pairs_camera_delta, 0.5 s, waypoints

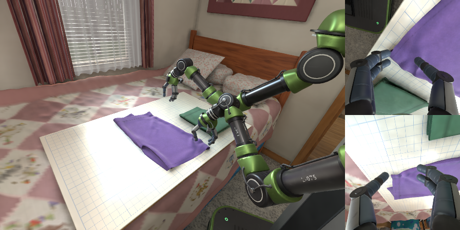R -29 -118 1078, -24 89 38, 63 44 -63, 60, tips 0 -39 145, 12 38 147, -12 38 147. L 156 126 843, -8 85 52, -98 -17 12, 50, tips 0 34 145, 12 -33 147, -12 -33 147. Base. Camera 614, 9 -84 -53

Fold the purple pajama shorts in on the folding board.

R: position x=+0 y=+0 z=+0 grip=+1 thumb thumb_x=+0 thumb_y=+0 thumb_z=+0 index index_x=+0 index_y=+0 index_z=+0 middle middle_x=+0 middle_y=+0 middle_z=+0 | L: position x=+1 y=+14 z=+18 rotation rx=+0.0 ry=+1.6 rz=+0.2 grip=-25 thumb thumb_x=+0 thumb_y=-18 thumb_z=-4 index index_x=+0 index_y=+15 index_z=-3 middle middle_x=+0 middle_y=+15 middle_z=-3 | base forward=+0 left=+0 turn_left=+0.0
